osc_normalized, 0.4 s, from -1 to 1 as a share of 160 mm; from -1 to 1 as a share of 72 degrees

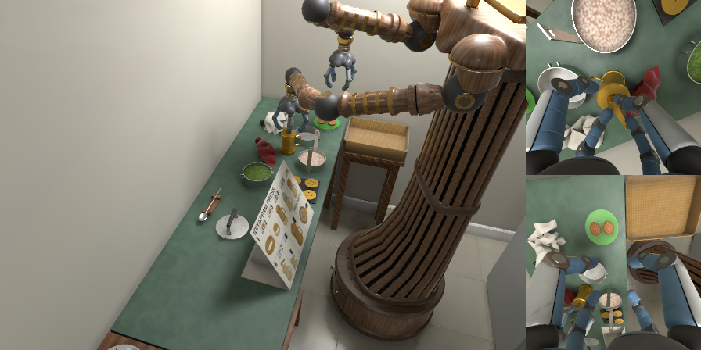R 329 -526 308, 0 0 -100, -40 91 0, 83, tips 0 -51 179, 51 0 179, 0 51 179, -51 0 179. L 584 -325 157, 1 -1 -100, 8 100 -1, 12, tips 0 14 181, 50 0 179, -4 -18 174, -50 -3 179. Base. Camera 685 1341 1246, 1 -76 -65, -100 -3 1

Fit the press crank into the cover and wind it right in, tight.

[0.001, -0.002, -0.001, 0.000, 0.000, 0.000, 0.15, 0.000, 0.000, 0.000, 0.000, 0.000, 0.000, 0.000, 0.000, 0.000, 0.000, 0.000, 0.000, -0.012, -0.005, 0.005, 0.004, 0.005, 0.060, 0.82, 0.000, 0.072, 0.024, 0.019, 0.000, 0.000, -0.006, -0.038, 0.010, -0.019, -0.009, 0.000, 0.000, 0.000, -0.001]
